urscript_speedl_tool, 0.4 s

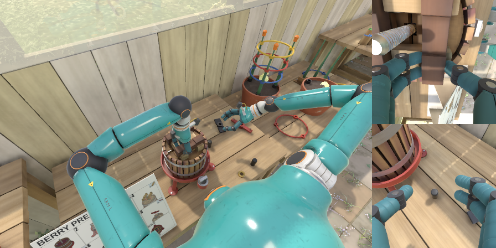R 192 681 597, -76 64 10, 12 -1 99, 57, tips 0 -38 145, 12 37 147, -12 36 146. L -24 610 400, 0 100 2, 55 2 -84, 25, tips 0 20 145, 12 -21 146, -12 -21 146. Base. Camera 905, -1 75 66, 100 1 0

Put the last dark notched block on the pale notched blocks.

speedl(in_tool([0.000, 0.000, 0.000, 0.00, 0.00, 0.00]), a=5) # right
rq_move(138) # right
set_thumb([0.000, 0.000, 0.000]) # right
set_index([0.000, 0.000, 0.000]) # right
set_middle([0.000, 0.000, 0.000]) # right
speedl(in_tool([0.000, 0.000, 0.010, 0.00, 0.00, 0.00]), a=5) # left
rq_move(235) # left
set_thumb([0.000, 0.044, 0.021]) # left
set_index([0.000, -0.039, 0.017]) # left
set_middle([0.000, -0.038, 0.014]) # left
set_base([0.000, 0.000, 0.000])
